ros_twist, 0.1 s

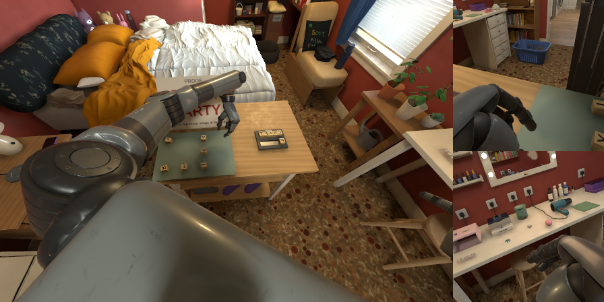R 420 -410 1079, 76 -4 -65, -11 -99 -6, 96, tips 17 -13 122, 29 106 123, 6 107 125, -18 107 121. L 527 266 880, -48 23 -85, 30 95 9, 20, tips 16 -21 123, 26 -72 125, 6 -44 75, -13 -41 67. Base. Head 27 58. Camera 112 32 1449, 48 25 -84, 46 -89 0

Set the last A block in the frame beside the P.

right_twist: {linear: {x: 0.000, y: 0.000, z: 0.000}, angular: {x: 0.00, y: 0.00, z: 0.00}}
right_gripper: {position: 0.096}
right_thumb: {thumb_x: 0.000, thumb_y: 0.000, thumb_z: 0.000}
right_index: {index_x: 0.000, index_y: 0.000, index_z: 0.000}
right_middle: {middle_x: 0.000, middle_y: 0.000, middle_z: 0.000}
right_ring: {ring_x: 0.000, ring_y: 0.000, ring_z: 0.000}
left_twist: {linear: {x: -0.063, y: 0.116, z: -0.023}, angular: {x: 0.01, y: 0.00, z: -1.16}}
left_gripper: {position: 0.020}
left_thumb: {thumb_x: 0.000, thumb_y: 0.000, thumb_z: 0.000}
left_index: {index_x: 0.000, index_y: 0.000, index_z: 0.000}
left_middle: {middle_x: 0.000, middle_y: 0.000, middle_z: 0.000}
left_ring: {ring_x: 0.000, ring_y: 0.000, ring_z: 0.000}
cmd_vel: {linear: {x: 0.000, y: 0.000}, angular: {z: 0.00}}
head: {pan: 0.00, tilt: 0.00}
